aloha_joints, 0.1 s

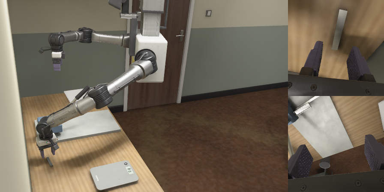R joints 93 11 -84 77 92 -97 66, 573 3 1228, 0 0 -100, 0 -100 0, 94. L joints 74 45 -110 54 100 -58 123, 592 468 903, 0 0 -100, 91 42 0, 45. Torso joints 476. Base. Camera 324 1768 1877, -16 -89 -43, -99 15 7
[1.292, 0.786, -1.926, 0.947, 1.740, -1.007, 2.150, 0.48, 1.631, 0.201, -1.470, 1.344, 1.603, -1.694, 1.148, 1.00, 0.476, 0.000, 0.000, 0.000]

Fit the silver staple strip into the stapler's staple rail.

[1.239, 0.768, -1.905, 0.876, 1.757, -0.984, 2.095, 0.30, 1.631, 0.201, -1.470, 1.344, 1.603, -1.694, 1.148, 1.00, 0.476, 0.000, 0.000, 0.000]
